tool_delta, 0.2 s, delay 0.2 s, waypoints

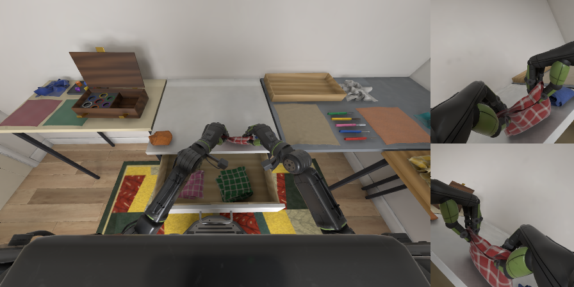R 132 488 376, -45 76 47, -24 -60 76, 0, tips 15 36 124, 20 50 126, 4 49 126, -13 47 122, -27 49 109. L 45 481 378, 45 76 47, -24 61 -75, 0, tips 15 -34 124, 21 -47 125, 4 -47 125, -12 -47 122, -28 -49 109. Base. Head 0 55. Camera 1362, 0 82 57, 100 0 0

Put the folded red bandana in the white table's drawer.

R508521464505501499500t501519493i500489496m501494497r500500500l500501500 L515477467495501501500t502483494i499510496m500504498r500500500l500500500 B500500500 E499500
